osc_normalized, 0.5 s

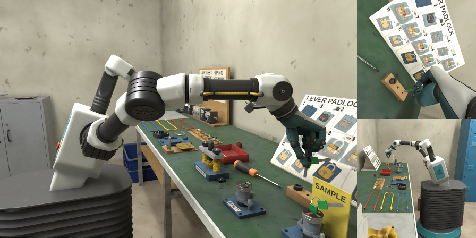R 607 -579 125, -2 -35 -94, 100 4 -4, 0, tips 15 38 124, 17 51 125, 7 45 63, -10 42 56, -22 42 51. Base. Camera 63 -1036 365, 36 91 -19, 93 -37 -2

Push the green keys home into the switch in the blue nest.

[-0.083, 0.354, 0.118, -0.038, 0.009, 0.191, 0.99, 0.000, 0.000, 0.000, 0.000, 0.000, 0.000, 0.000, 0.000, 0.000, 0.000, 0.000, 0.000, 0.000, 0.000, 0.000, 0.000, 0.000, 0.000]
